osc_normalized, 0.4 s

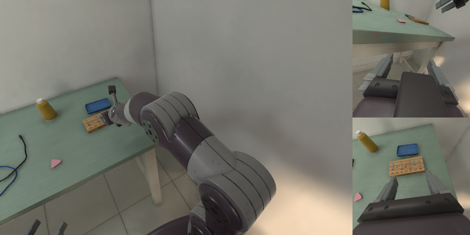R 615 -117 921, 77 5 -63, 6 -100 -1, 75. L 393 227 757, 77 -63 -13, -62 -78 12, 94. Camera 9 -42 1480, 58 -37 -73, -54 -84 0

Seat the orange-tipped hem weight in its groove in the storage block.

[-0.004, 0.000, 0.001, -0.007, 0.004, 0.001, -0.60, 0.002, -0.001, -0.001, 0.000, 0.000, 0.000, -1.00]
